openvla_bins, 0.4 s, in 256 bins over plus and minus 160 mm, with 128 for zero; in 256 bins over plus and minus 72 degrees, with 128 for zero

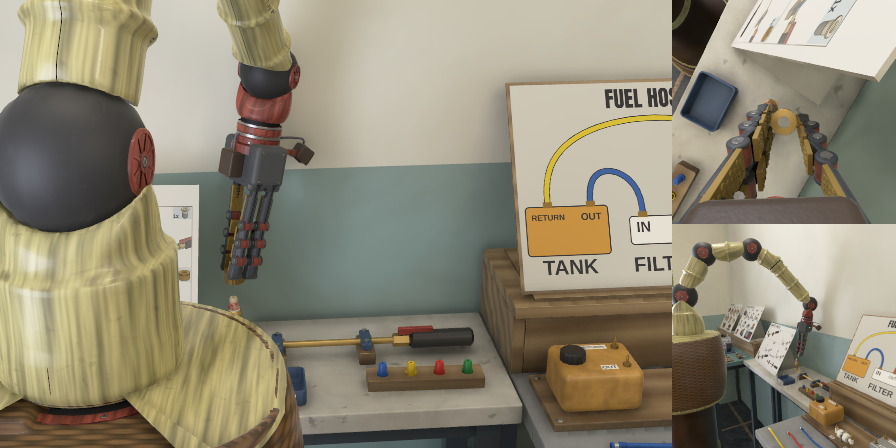R -143 54 1519, -18 96 22, -59 -29 76, 27. Camera 748, -1 -93 -36

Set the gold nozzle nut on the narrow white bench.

130 173 176 127 174 149 0
